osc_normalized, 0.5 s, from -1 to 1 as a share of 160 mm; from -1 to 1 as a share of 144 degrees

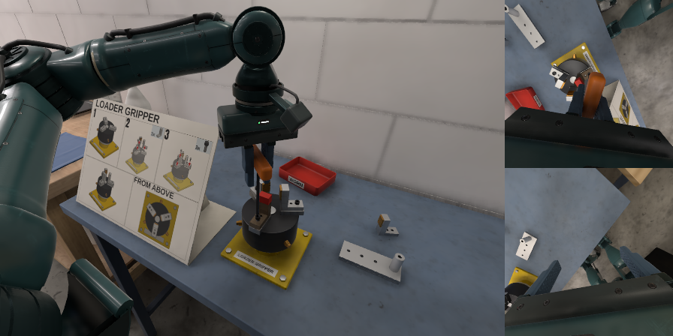R 346 -186 216, 0 -1 -100, -63 -77 0, 110. L 391 223 229, -1 -1 -100, -77 64 0, 18. Base. Head 33 33. Camera 104 48 467, 70 45 -55, 54 -84 0

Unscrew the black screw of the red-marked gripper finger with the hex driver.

[0.000, 0.000, 0.000, 0.000, 0.000, 0.000, -1.00, 0.002, -0.025, -0.002, 0.000, -0.004, -0.431, 0.99, 0.000, 0.000, 0.000, 0.000, 0.000]
